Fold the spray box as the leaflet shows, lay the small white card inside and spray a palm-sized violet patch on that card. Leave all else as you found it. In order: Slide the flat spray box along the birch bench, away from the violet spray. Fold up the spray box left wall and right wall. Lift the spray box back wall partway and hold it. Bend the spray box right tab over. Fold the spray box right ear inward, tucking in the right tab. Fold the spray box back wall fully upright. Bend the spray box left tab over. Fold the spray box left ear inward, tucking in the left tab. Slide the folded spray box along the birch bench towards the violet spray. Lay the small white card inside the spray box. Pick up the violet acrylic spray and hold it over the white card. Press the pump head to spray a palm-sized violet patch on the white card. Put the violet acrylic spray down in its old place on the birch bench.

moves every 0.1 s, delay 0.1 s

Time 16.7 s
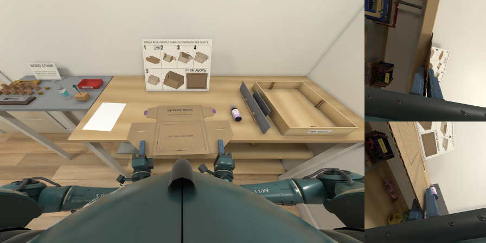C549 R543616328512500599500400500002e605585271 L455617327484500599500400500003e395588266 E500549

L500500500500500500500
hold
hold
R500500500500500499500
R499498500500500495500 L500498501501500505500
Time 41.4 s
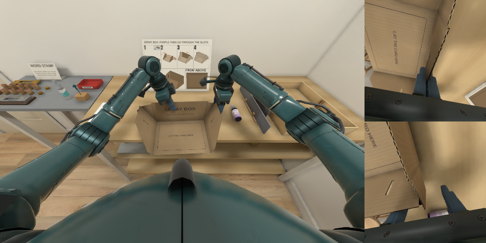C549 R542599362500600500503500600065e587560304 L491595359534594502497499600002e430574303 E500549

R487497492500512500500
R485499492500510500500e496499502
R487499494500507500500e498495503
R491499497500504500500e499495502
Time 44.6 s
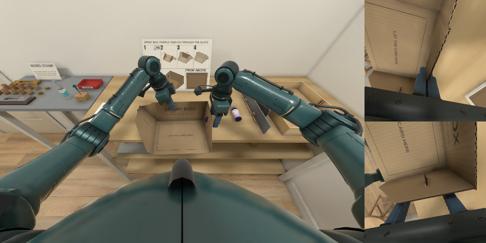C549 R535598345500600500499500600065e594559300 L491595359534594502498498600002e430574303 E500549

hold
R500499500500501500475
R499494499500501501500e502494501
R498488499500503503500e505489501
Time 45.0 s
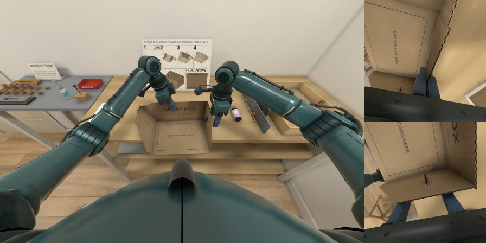C549 R535597344499600500500500600052e595558300 L491595359534594502498498600002e430574303 E500549

R498481499501509505500e509485500
R498477499501515507500
R499476499502522508500
R500477501502527509500
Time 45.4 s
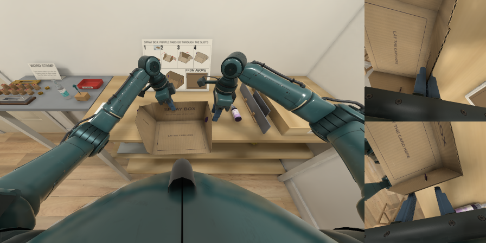C549 R534588344490599503520499598040e598554300 L491595359534594502498499600002e430574303 E500549

R500479502503530508500
R499482502503531508500
R497489504504531506500
R495496505505531505500
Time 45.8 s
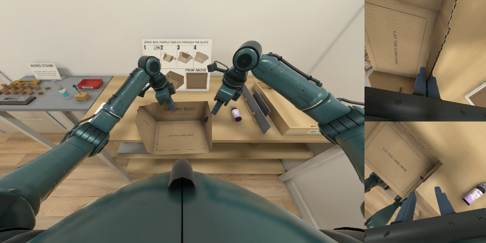C549 R534581345483597514560499580040e601554297 L491595359534594502498498600002e430574303 E500549

R493499506506531504500
R493501506507531504500
R493501507507530504500
R494502507507531504500
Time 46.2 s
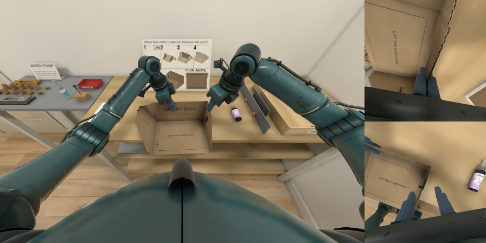C549 R531581348487594531589497546040e600556298 L491595359534594502498498600002e430574303 E500549

R495502507506530504500
R495504506506528503500
R496511507504520502500
R497519508502512501500
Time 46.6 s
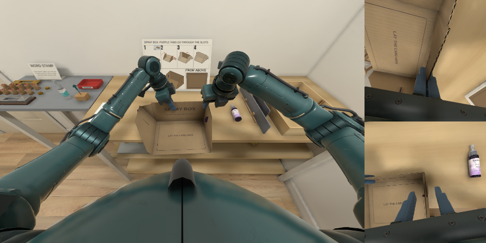C549 R529583351497591541600499509040e595560299 L491595359534594502498498600002e430574303 E500549

R499525509501505501500
R499527508
R500523506e501506496
R500516505
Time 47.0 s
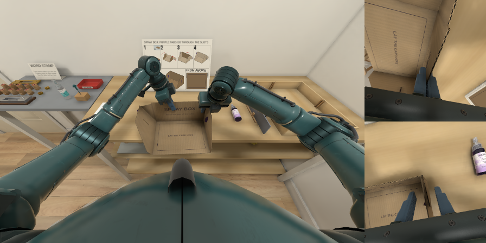C549 R529594354498591542600500504040e594564298 L491595359534594502498498600002e430574303 E500549

R500508503
hold
hold
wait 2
R500500500500500500460 L500500500500500499529
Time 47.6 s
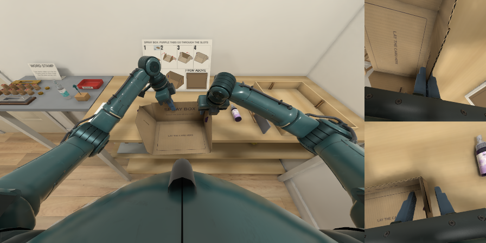C549 R529596355498591542600500505040e594565298 L491595359534594502498498600002e430574303 E500549

hold
hold
hold
hold
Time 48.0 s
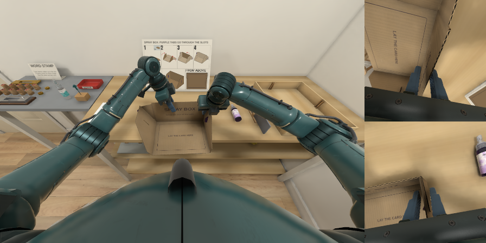C549 R529596355498591542600500504012e594565298 L491595359535594502498499600030e430574303 E500549

hold
hold
hold
L500499500
L497494501
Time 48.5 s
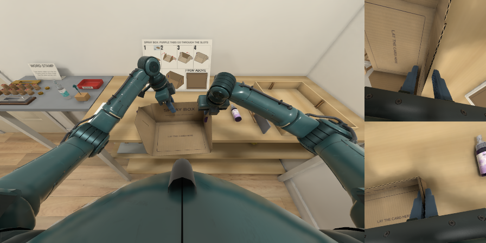C549 R529596355498591542600500504003e594565298 L491595359535594502498498600031e430574303 E500549

L493486501
L488476501499499499500e487486506
L484470500499499498500e478479507
L476473500e470476504
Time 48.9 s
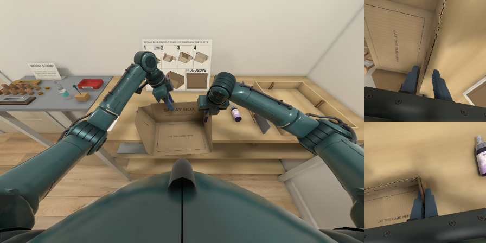C549 R529595355498591542600500504003e594564298 L487587359536593502497499600031e425568305 E500549

L469480499499500499500e467479499
L459490499499499500500e465486493
L452497499500500501500e461488488
L449502498500500502500e462490485
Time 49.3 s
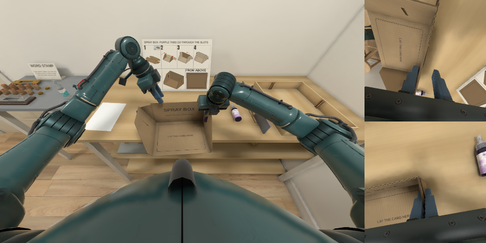C549 R529596355498591542600500505003e594565298 L473581359536593502496500600031e410562303 E500549

L449504497499500503500
L455511497499500504500
L461519497499499506500
L473526498499499506500
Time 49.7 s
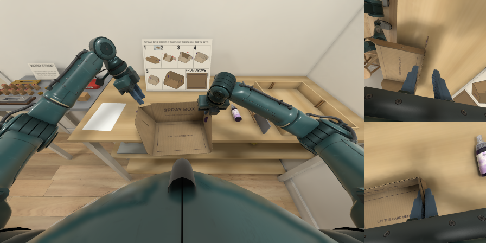C549 R529596355498591542600500505003e595564298 L453584358532595501496500600031e399561297 E500549

L484530499500500506500
L493533499500500506500
L499531500500500505500
L502524500500500503500
